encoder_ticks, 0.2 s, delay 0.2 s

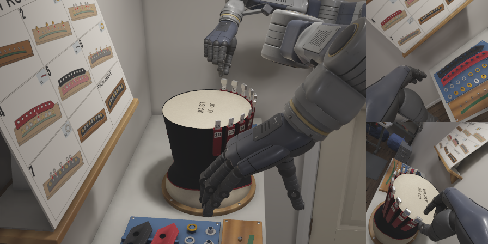R joints 65 81 -74 78 120 -78 -57, 507 -264 299, 4 22 -98, 36 91 22, 9, tips 15 30 125, 15 64 126, 6 44 71, -10 41 64, -22 40 58. L joints -14 101 72 106 -68 -104 -86, 430 392 363, 0 0 -100, -100 0 0, 96, tips 15 12 123, 21 -106 124, 4 -106 125, -13 -107 122, -28 -104 102. Torso joints 623. Base. Camera 445 861 728, 14 -87 -46, -99 -14 -5
2789,2968,1209,2934,3417,1156,1395,9,15,30,125,15,64,126,6,44,71,-10,41,64,-22,40,58,1885,3196,2869,3259,1278,862,1066,96,15,12,123,21,-106,124,4,-106,125,-13,-107,122,-28,-104,102,623,0,0,2048

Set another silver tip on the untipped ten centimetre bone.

2827,2949,1163,2917,3343,1206,1334,4,16,34,124,16,59,124,6,44,74,-10,41,65,-21,39,59,1885,3197,2868,3258,1277,862,1068,96,15,12,123,21,-106,124,4,-106,125,-13,-107,122,-28,-104,102,622,0,0,2048
